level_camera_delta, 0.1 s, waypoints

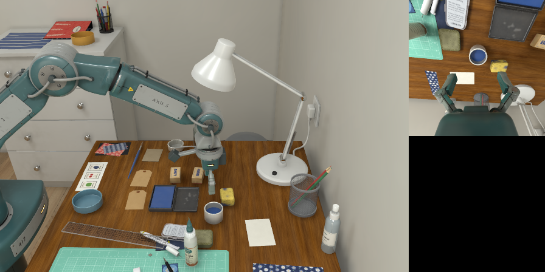R -5 660 842, 0 100 0, -11 0 99, 70. Base. Camera 790, -2 52 86, 100 3 0

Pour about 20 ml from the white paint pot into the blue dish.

R511551501500497499500 B500500500
